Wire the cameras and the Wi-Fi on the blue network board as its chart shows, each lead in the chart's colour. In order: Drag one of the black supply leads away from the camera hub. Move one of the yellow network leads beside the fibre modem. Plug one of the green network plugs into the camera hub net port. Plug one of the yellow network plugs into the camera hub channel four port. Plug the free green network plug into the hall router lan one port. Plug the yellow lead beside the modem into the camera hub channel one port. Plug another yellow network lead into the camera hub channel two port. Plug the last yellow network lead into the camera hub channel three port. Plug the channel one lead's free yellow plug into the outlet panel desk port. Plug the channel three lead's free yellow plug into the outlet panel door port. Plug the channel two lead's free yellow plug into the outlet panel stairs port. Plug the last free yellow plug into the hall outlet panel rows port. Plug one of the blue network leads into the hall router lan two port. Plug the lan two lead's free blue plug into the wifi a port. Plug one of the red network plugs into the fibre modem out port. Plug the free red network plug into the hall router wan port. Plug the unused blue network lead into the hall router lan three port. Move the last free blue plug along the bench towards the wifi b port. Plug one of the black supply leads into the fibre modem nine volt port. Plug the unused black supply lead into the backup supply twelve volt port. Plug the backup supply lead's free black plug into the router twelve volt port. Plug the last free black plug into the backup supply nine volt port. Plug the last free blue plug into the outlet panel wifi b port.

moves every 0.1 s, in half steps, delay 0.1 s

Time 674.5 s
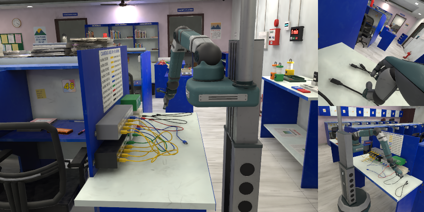C514 R505616696474597502508500600009t517530606i518564608m506544574e531491620

R500518500e502522498
hold
hold
hold
hold
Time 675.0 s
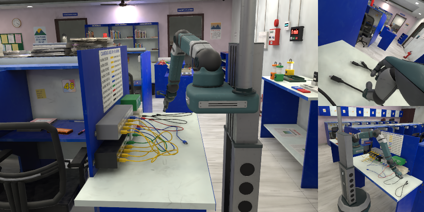C514 R505620696474597502508500600009t517530606i518564608m506544574e531496619

R487506511500496498500t500497500i500502500
R470510524500492496500t500494501i500506500
R449518542500488496500
R436522551502484494500t500497500
R441520546502486494500
